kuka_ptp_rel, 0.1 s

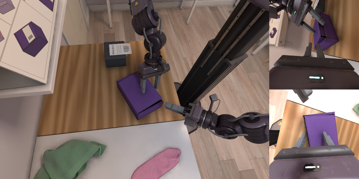R joints 43 36 -98 102 -26 -36 35, 326 4 93, 20 38 -90, 98 -3 20, 60. L joints -22 48 -39 93 -3 31 -63, 311 120 120, 55 -79 -26, -31 9 -95, 16. Torso joints 920. Base. Camera 548 241 668, -24 -40 -88, -89 46 4

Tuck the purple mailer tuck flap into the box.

R: PTP_REL {A1 0.35, A2 -1.11, A3 1.01, A4 -2.37, A5 -3.58, A6 3.28, A7 1.16}
R: GRIP(60.0)
L: PTP_REL {A1 -0.06, A2 0.02, A3 0.00, A4 0.05, A5 0.04, A6 -0.01, A7 -0.03}
